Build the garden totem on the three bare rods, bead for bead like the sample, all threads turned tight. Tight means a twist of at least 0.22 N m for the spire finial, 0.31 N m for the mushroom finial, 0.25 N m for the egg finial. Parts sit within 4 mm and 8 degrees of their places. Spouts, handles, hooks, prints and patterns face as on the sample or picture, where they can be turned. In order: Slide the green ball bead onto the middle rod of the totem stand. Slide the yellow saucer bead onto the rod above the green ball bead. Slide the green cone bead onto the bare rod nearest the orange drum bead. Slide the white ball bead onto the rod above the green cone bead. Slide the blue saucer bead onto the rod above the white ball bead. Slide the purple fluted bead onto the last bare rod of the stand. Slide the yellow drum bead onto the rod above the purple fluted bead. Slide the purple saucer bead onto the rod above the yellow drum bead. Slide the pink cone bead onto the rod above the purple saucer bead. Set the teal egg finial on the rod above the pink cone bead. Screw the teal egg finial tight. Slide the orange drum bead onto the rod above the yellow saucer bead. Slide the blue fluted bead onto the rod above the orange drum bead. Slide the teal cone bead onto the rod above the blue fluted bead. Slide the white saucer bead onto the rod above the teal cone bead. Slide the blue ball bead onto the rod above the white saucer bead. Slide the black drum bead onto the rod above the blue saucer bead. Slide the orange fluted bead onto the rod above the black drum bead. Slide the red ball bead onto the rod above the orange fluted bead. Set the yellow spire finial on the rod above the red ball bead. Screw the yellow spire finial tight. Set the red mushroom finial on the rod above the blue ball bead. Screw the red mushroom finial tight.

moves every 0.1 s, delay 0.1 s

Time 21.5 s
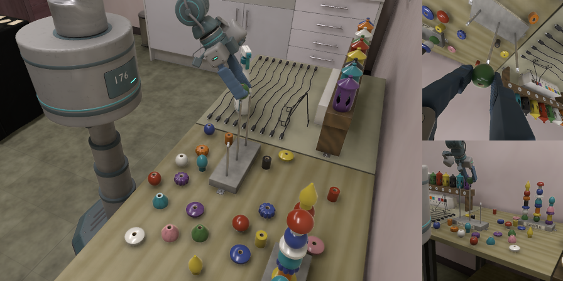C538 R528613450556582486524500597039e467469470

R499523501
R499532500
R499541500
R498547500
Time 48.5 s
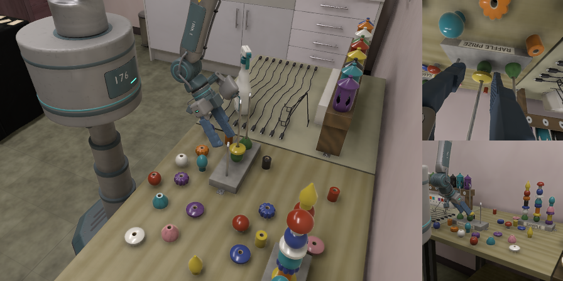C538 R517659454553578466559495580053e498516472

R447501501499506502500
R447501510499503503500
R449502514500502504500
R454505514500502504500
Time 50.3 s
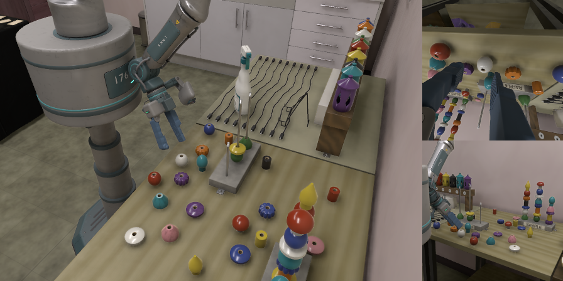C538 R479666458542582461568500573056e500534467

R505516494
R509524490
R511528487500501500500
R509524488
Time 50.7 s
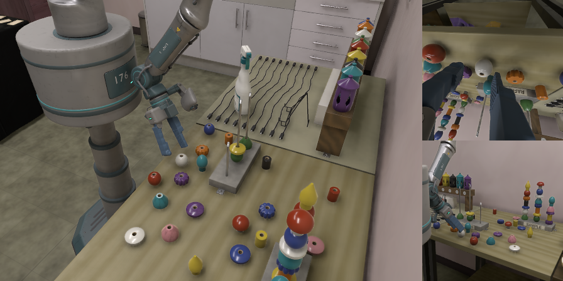C538 R481672455542582461568500573056e499539464

R506516491
R502507495
hold
hold
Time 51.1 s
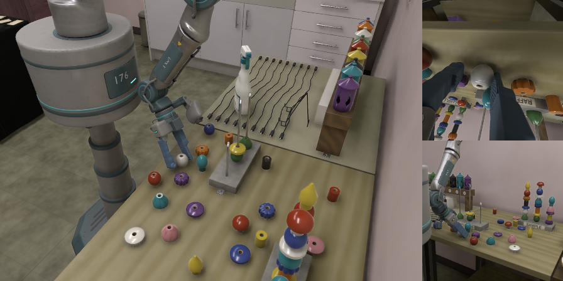C538 R484680451542582461569500573056e498544460

R499499501500500500460
R499499501500500500460
R499499500500500500460
R499499500500500500460
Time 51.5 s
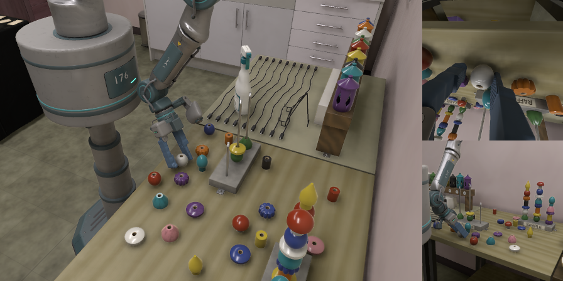C538 R484680451542582461569500573042e498544460

R499499500500500500490
R499499500500500500490
R499499500500500500490
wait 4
R500491501
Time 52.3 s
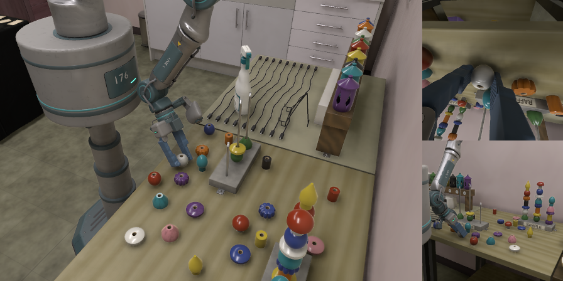C538 R484680451542582461568500573039e498544459

R500481501
R501469501500499501500
R501460501500498502500
R506453502500497503500
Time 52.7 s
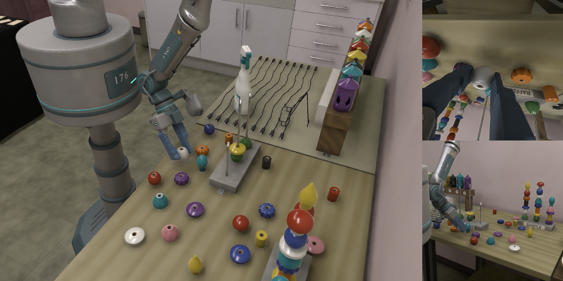C538 R485671451541582461568500574039e498537460

R512451504500496503500
R519452507500495502500
R525455509500494501500
R531459511500492501500
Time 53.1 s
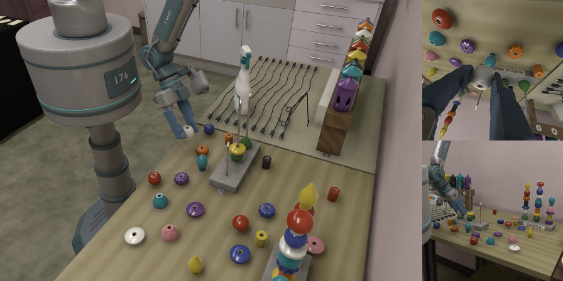C538 R491651453541584464563503578039e494510465

R535462512500492500500
R537465512500492499500
R539467513500491499500
R540467513501491499500
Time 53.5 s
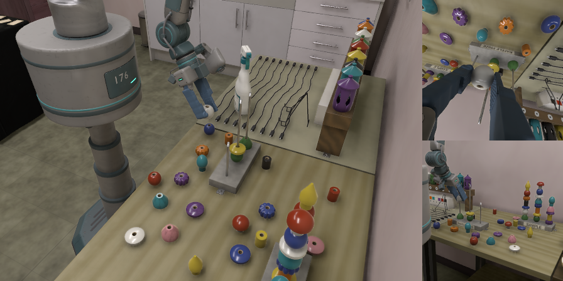C538 R507635459545584469553503585039e486488475

R540467513501492499500
R539467513501493498500
R539469513500493497500
R536475512500493497500
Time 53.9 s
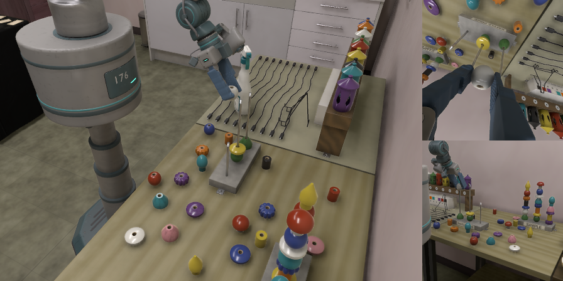C538 R524621464549584475543501590039e477475482

R532482510500495497500
R522493507500497498500
R512501504
R504503501
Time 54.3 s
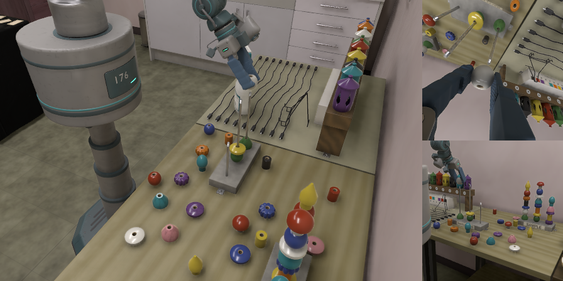C538 R537616468553582479537501593039e475471486

R500501500
hold
hold
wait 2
R498498499
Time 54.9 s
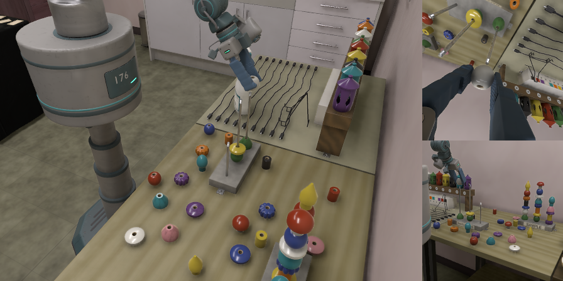C538 R538617468553582479537500593039e476473486

hold
R498498499
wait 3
R497504500
R496509501
R497512501
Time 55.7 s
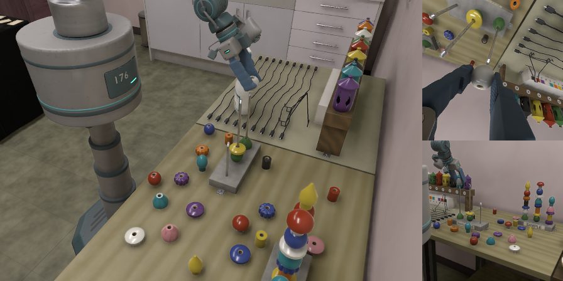C538 R537617468553582479537500593039e476473486

R499514500
R499523500
R499531499
R498539500
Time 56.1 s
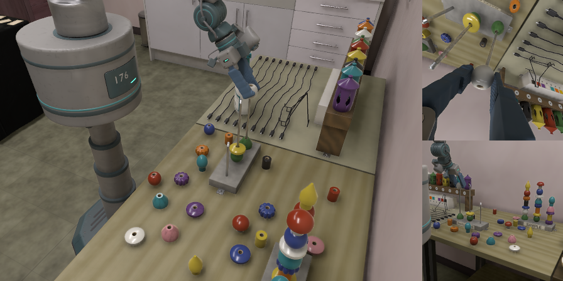C538 R537625468553582479537500593039e482480485

R498544500
R498547500
R498546500
R498542500
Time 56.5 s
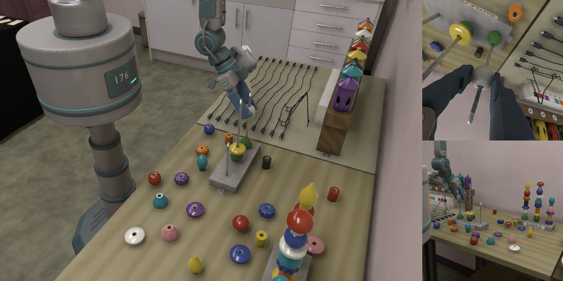C538 R537645468553582478537501593039e493497483

R498536500
R498527500
R498517500500499500510
R499507500500499500508
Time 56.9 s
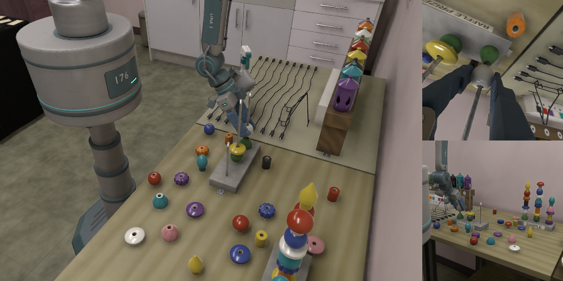C538 R537661468553582478537501593039e500513482

hold
hold
hold
hold
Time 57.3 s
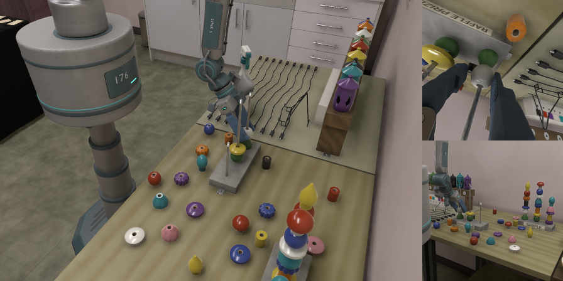C538 R537663469553582479536501593049e500516482

hold
hold
hold
hold
R493494502
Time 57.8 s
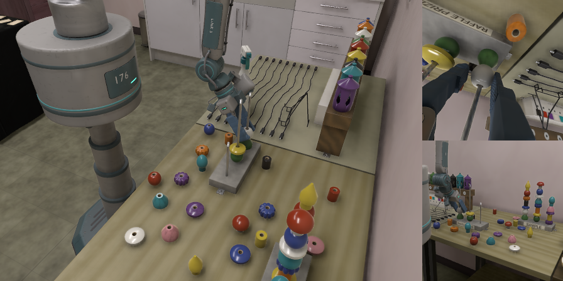C538 R537663468553582479536501593047e500516482

R487488505
R478482504501500500500
R469480498502501500500
R465485484504503501500
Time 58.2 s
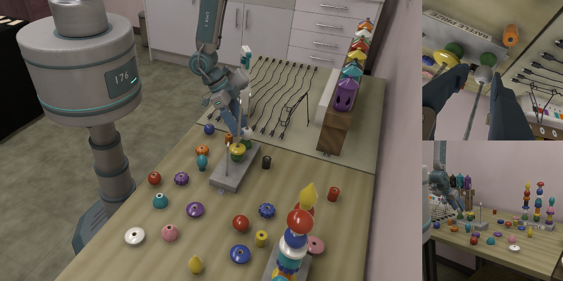C538 R530658470553582479536500593047e499511483

R465493472507504503500
R466499464509505504500
R467502461510506503500
R468503460510506501500
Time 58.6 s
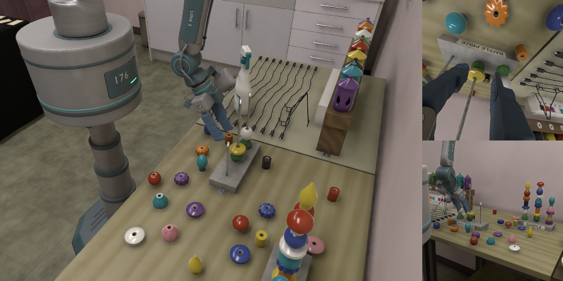C538 R516656458549586485542492590047e493506467

R470503459510506500500
R473502457509506499500
R477502455508504498500
R483502454506502497500
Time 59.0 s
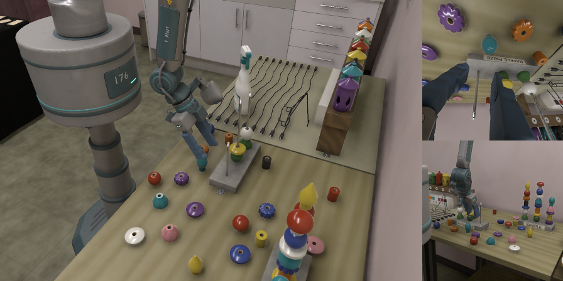C538 R503657439548587493550479584047e479507441

R488503453504500496518
R494503452502498496500
R499502451500496496500
R505501451497493496500
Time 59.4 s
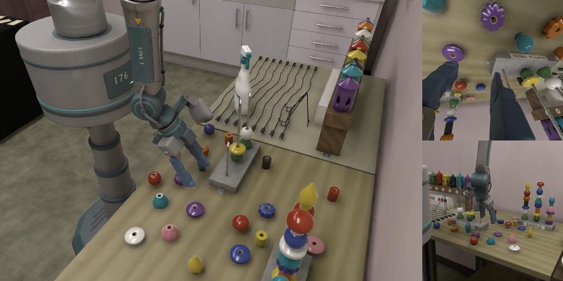C538 R499659417553584499547472584065e463509423

R509502452495491497500
R513503452493489498500
R516502452492488498500
R517503453491489499500
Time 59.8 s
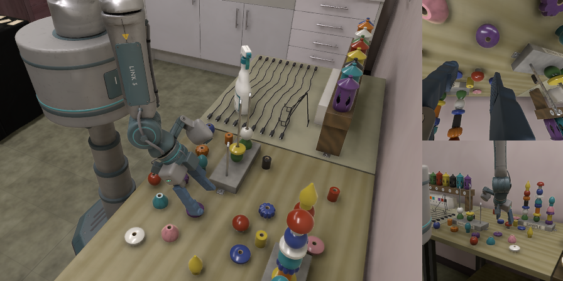C538 R503661395557582500533477591065e454514415

R518504454490490500500
R519507459490490500500
R519510465490492500500
R516511477493495500500
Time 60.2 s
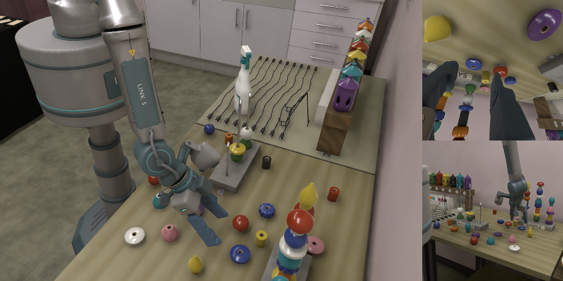C538 R511663375557582498518490598065e453523411

R512509489
R506505497
hold
hold
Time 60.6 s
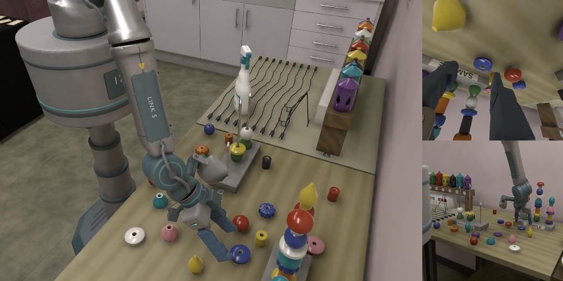C538 R515667370557582497515494599065e454530411

hold
hold
hold
R500498503
R501498504
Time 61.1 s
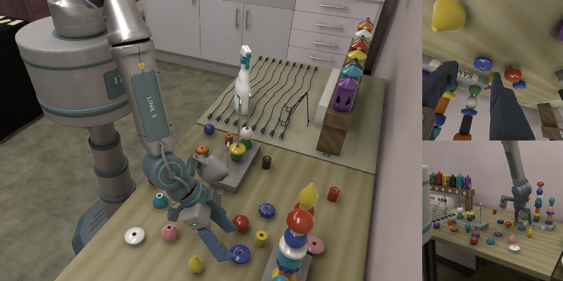C538 R515667370557582496515494599065e454530411

hold
hold
hold
R504505500
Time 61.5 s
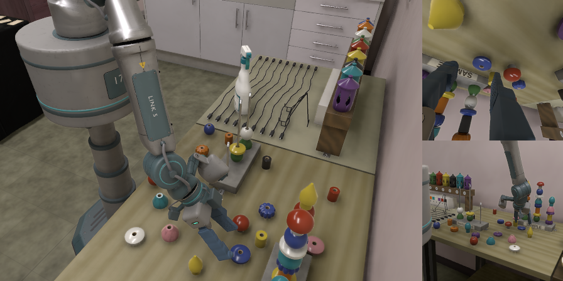C538 R515667371557582496515494599065e455530411

R510513499
R517521499
R520525499
R516522498
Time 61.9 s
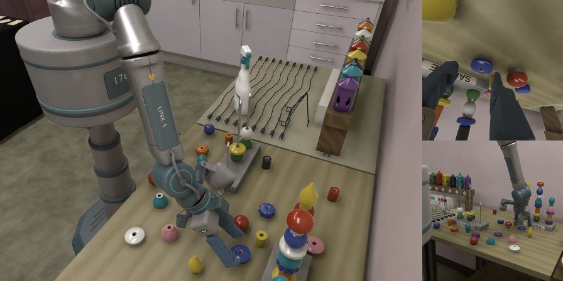C538 R521674370557582497515494599065e457537412

R510515498
R505507499
hold
hold
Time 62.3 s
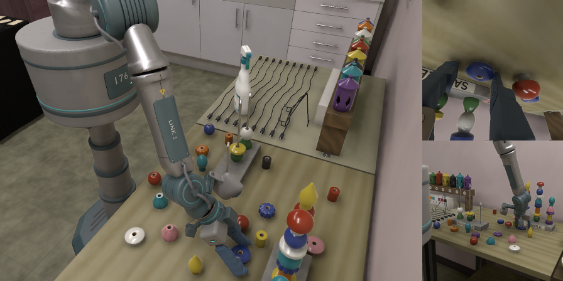C538 R525680368557582496515494599065e459546413

R500499502499500500460
R500499502499500500460
R500499502500500500460
R500499501500500500460
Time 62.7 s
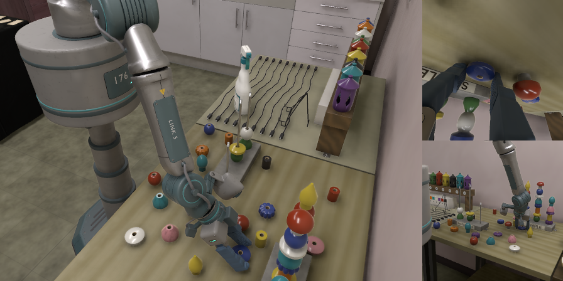C538 R525680368557582496515495599050e459546413

R499499501500499499490
R499499502500500499490
R499499502500500500490
hold
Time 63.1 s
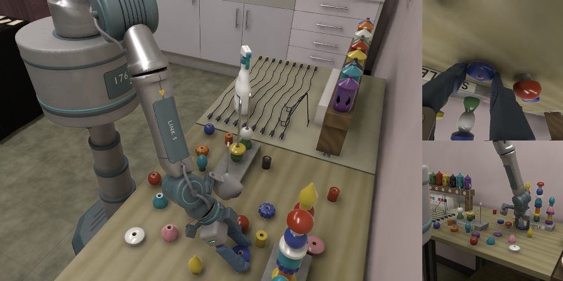C538 R525680368558582496515494599050e459547413

hold
hold
hold
R500491502
R500480503
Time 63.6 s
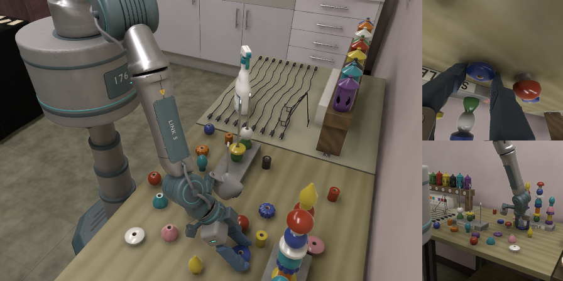C538 R525680368557582496515494599050e459547413

R501465505501502499500
R502456511501503498500
R505452521502504498500
R508455531503504499500
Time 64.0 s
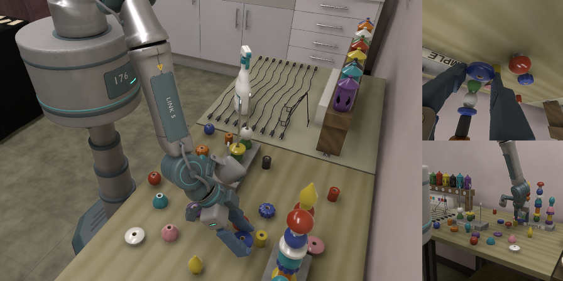C538 R526665371559581495518493598050e460534414

R511460539503504499500
R512465544503503499500
R512468545502503499500
R512468545501503498500
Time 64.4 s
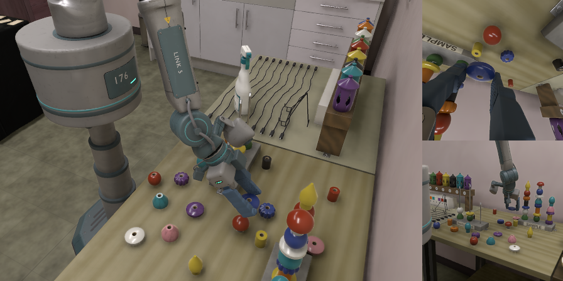C538 R531649388560580494524489596050e464514422

R512468546501503498500
R512468545500503499500
R513469545499503499500
R513469545499503499500
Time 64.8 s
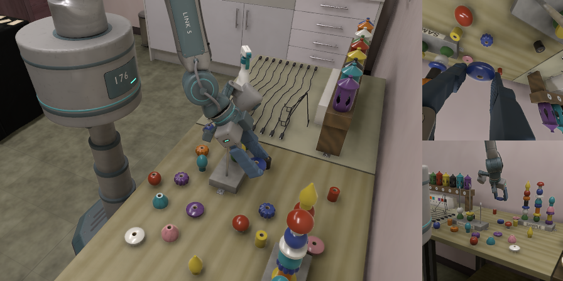C538 R537636407561579492529488595050e469499435

R512469545499503499500
R511469545498502499500
R510470546498501499500
R508471547498501499500
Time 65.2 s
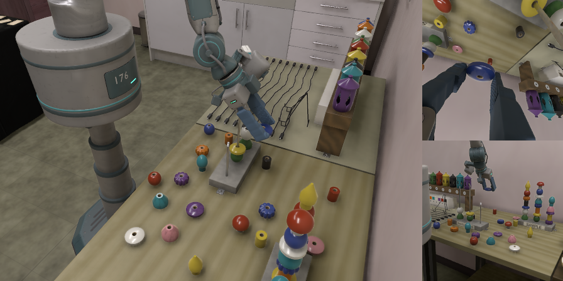C538 R542623426562578487533490594050e473485451

R504474549498500500500
R501478551
R496483552499499501500
R490489552499498503500
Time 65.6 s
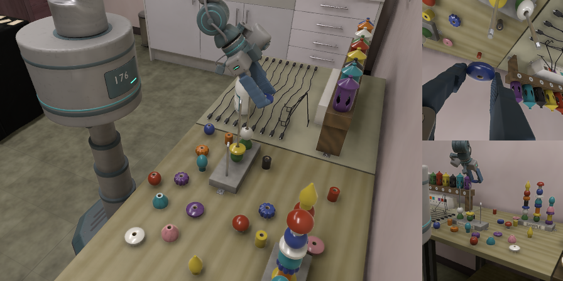C538 R544613448561577485533492594050e473475468

R486498549500497504500
R485507543501497504500
R489513528501498504500
R493515514
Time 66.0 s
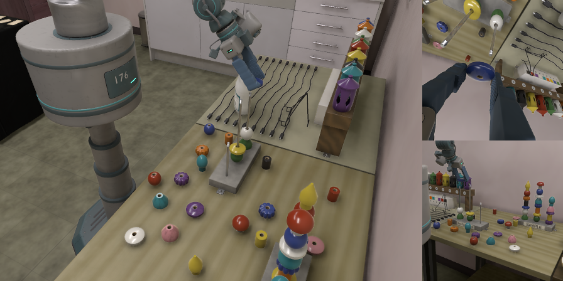C538 R539613468558581487530494595050e473471482

R497509504
hold
R498498500
hold
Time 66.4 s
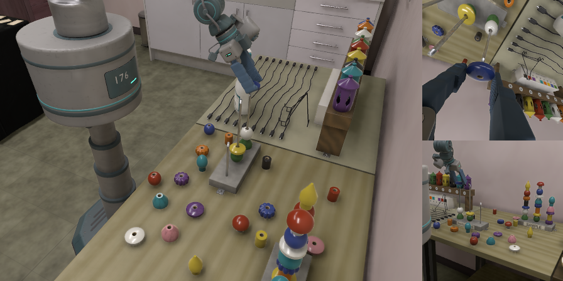C538 R538617470556582488530494595050e476473483

hold
hold
R499499498
hold
hold
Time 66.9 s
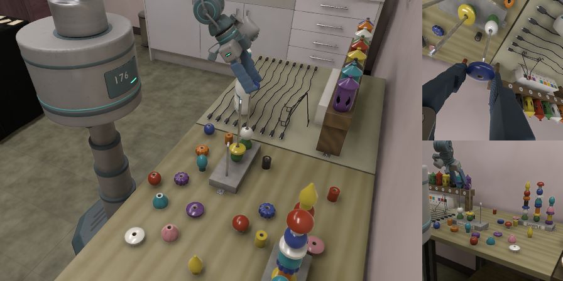C538 R538617470556582488530494595050e476473483

R498498499
hold
hold
R498504500
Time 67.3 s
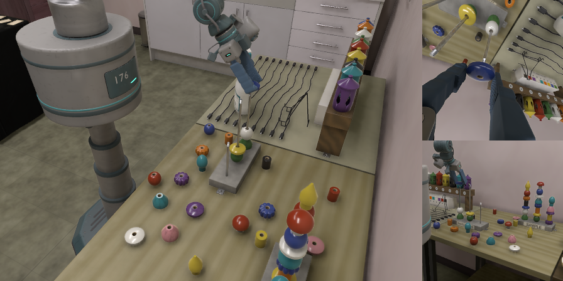C538 R538617470556582488530494595050e476473483

R498510500
R499513499
R499515499
R499523500
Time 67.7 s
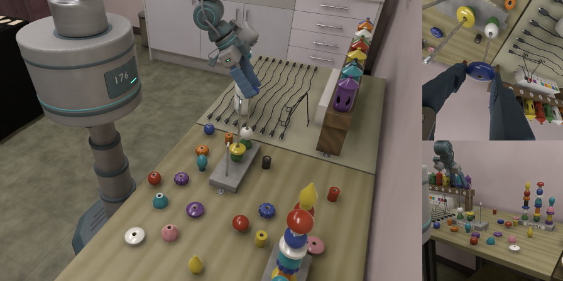C538 R538622470556582488530494595050e479476482

R498532500
R499540500
R498545500
R498544500
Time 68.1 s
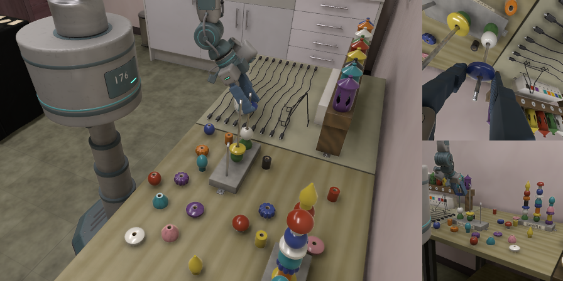C538 R538638470556582488530494595050e487488480

R498538500
R498527500
R498517500500500500510
R499507500500500500508
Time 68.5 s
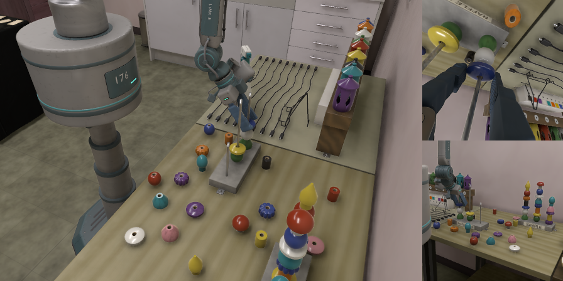C538 R538653470557582488530494595050e496505478

hold
hold
hold
hold
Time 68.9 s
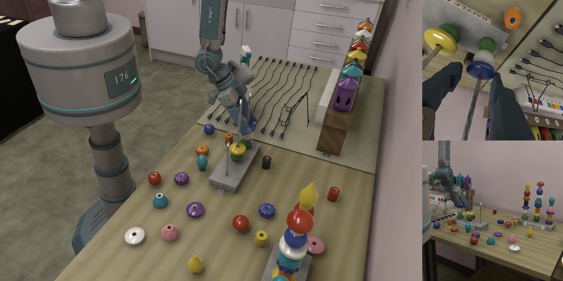C538 R538654470556582488530494595058e496507478

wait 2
R493493502
R485487505
R472483504
R461483499499500501500
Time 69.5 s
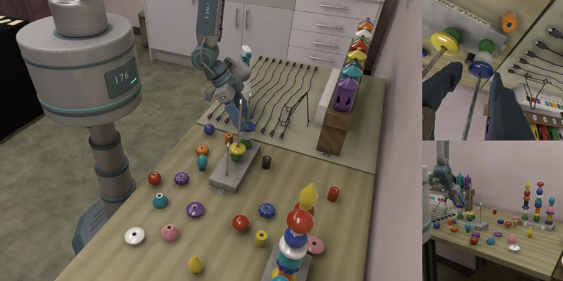C538 R534651471556582488530494595058e496504479

R455491488499501502500
R452503478499502503500
R452511472499504502500
R453513472498504501500
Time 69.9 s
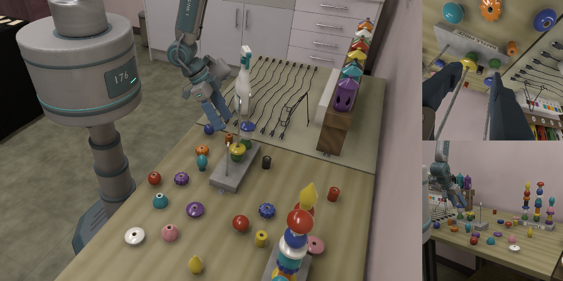C538 R515649465554583485532496595058e493501472

R453513472498505501500
R453513472498506500500
R453514471498508500500
R454515471499509500500
